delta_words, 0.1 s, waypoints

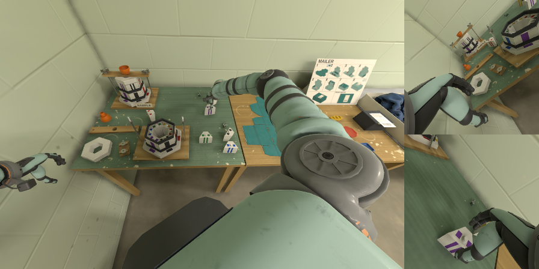R 69 570 665, 0 100 0, -23 0 97, 55, tips 13 5 104, 18 73 105, 3 73 105. L -466 451 171, 0 100 0, 22 0 -98, 50, tips 13 -8 105, 17 -71 106, 4 -71 105. Base. Head -33 50. Camera 643, 3 80 60, 100 -4 0

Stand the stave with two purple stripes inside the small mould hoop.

R down 6 close 8t500506500i500495500m500495500 L left 1 away 1 tipaway 0 open 1t500501500i500500500m500500500 B500500500 E503500
